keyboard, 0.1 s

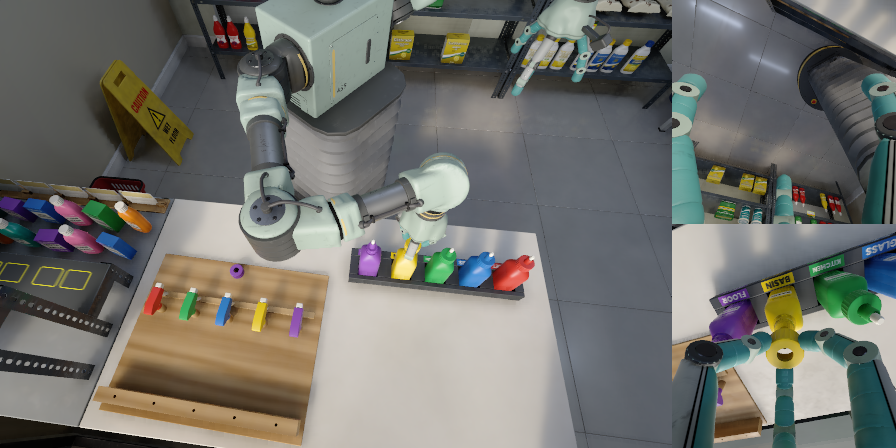R 167 675 322, 0 100 1, 58 0 -82, 29, tips 0 -21 146, 20 12 146, -20 12 146. L 425 463 630, 0 100 0, -69 0 -72, 142, tips 0 82 147, 71 -41 147, -71 -41 147. Base. Camera 879, -1 88 48, 100 1 0

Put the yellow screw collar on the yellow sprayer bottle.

R> f6 x15
